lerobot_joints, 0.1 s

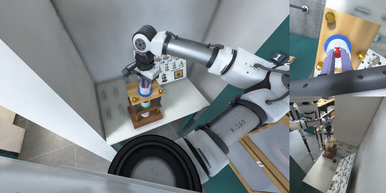R joints 56 104 -76 128 109 -92 -76, 594 69 1042, 0 0 -100, 50 86 0, 15. Torso joints 667. Base. Head 9 54. Camera 242 12 1449, 58 10 -81, 16 -99 0
{"j1.pos": 55.7, "j2.pos": 103.5, "j3.pos": -76.3, "j4.pos": 127.8, "j5.pos": 109.2, "j6.pos": -92.1, "j7.pos": -75.5, "grip.pos": 14, "t1.pos": 667.4, "forward.pos": 0.0, "left.pos": 0.0, "turn_left.pos": 0.0, "pan.pos": 9.3, "tilt.pos": 53.9}

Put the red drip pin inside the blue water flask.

{"j1.pos": 55.7, "j2.pos": 103.6, "j3.pos": -76.2, "j4.pos": 127.8, "j5.pos": 109.2, "j6.pos": -92.1, "j7.pos": -75.5, "grip.pos": 27, "t1.pos": 667.4, "forward.pos": -0.1, "left.pos": 0.0, "turn_left.pos": 0.0, "pan.pos": 9.3, "tilt.pos": 53.9}
